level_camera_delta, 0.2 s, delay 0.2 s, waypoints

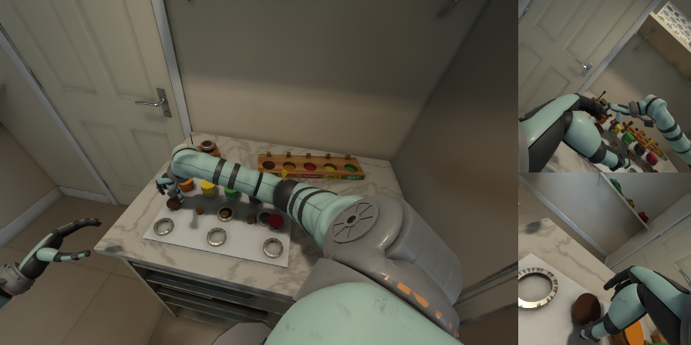R -268 530 448, 0 100 0, -91 0 41, 44, tips 13 1 105, 13 77 106, 5 37 62. L -368 439 245, 95 3 30, 30 0 -95, 68, tips 13 1 104, 18 -80 105, 4 -80 105. Base. Head -48 41. Camera 589, 2 68 73, 100 -3 0

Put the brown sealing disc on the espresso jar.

R501528500500500500499t500501500i500500500m500500499 L500500500500500500501t500500500i500500500m500500500 B500500500 E503499
